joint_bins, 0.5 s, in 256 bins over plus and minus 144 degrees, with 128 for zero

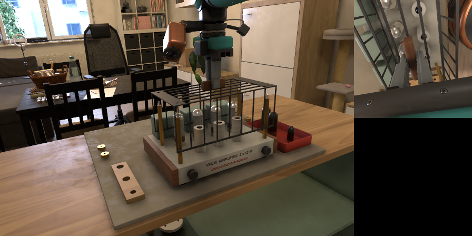R joints 38 1 90 0 89 -106, 536 -373 246, 0 0 -100, -93 37 0, 14. Camera 146 177 399, 65 -67 -35, -73 -68 -6

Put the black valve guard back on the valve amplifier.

128 128 129 128 127 128 1
